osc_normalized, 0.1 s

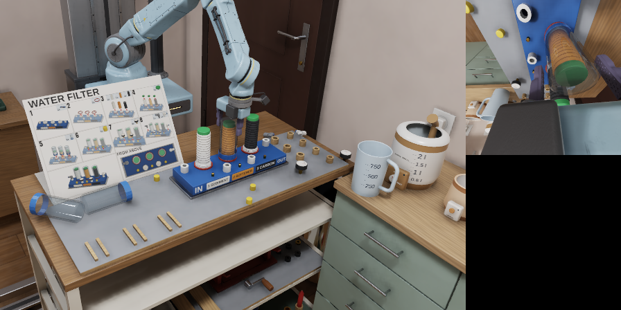R 598 117 961, -2 0 -100, -98 -19 2, 72. Base. Camera 1547 -616 1584, -69 52 -51, 58 81 5

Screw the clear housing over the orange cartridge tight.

[-0.029, 0.040, -0.002, 0.010, -0.008, 0.351, -0.99, 0.000, 0.000, 0.000]
